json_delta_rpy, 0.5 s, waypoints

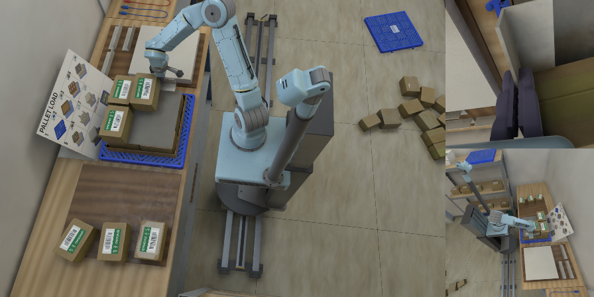R 469 -193 189, 1 0 -100, 0 100 0, 2. Base. Camera 109 619 1391, 4 -39 -92, -99 -12 0

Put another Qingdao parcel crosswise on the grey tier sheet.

{"arm": {"position": {"x": -0.4, "y": 11.5, "z": -3.8}, "rotation": {"roll": -17.1, "pitch": -0.2, "yaw": 0.0}, "grip": 0.00}, "base": {"forward": 0.0, "left": -0.1, "turn_left": 0.0}}
